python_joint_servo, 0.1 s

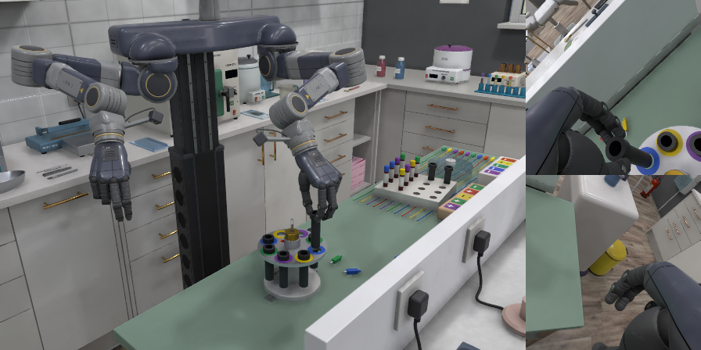R joints 106 101 -94 119 72 -52 46, 379 -440 245, 0 0 -100, 92 -39 0, 45, tips 15 17 124, 24 77 125, 7 77 126, -10 40 66, -21 39 60. L joints -3 94 -102 66 62 -69 78, 587 -87 204, 0 0 -100, -100 0 0, 20, tips 14 -28 124, 23 -62 125, 6 -64 125, -10 -43 56, -22 -42 51. Torso joints 703. Base. Camera 1278 -729 677, -75 54 -38, 59 80 -2
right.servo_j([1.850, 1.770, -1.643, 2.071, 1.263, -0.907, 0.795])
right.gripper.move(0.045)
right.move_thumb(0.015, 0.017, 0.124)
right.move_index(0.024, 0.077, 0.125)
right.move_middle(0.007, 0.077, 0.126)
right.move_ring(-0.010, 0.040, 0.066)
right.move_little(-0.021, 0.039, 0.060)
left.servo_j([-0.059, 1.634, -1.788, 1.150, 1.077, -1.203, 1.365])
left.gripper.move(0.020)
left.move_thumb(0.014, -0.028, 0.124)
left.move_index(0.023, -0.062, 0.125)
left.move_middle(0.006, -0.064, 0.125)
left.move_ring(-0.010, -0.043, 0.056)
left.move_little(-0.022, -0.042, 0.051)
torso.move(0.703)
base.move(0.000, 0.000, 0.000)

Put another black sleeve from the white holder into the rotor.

right.gripper.move(0.046)
left.servo_j([-0.064, 1.596, -1.802, 1.137, 1.046, -1.178, 1.380])
left.gripper.move(0.005)
left.move_thumb(0.015, -0.039, 0.121)
left.move_index(0.023, -0.057, 0.124)
left.move_middle(0.006, -0.059, 0.123)
left.move_little(-0.022, -0.042, 0.050)
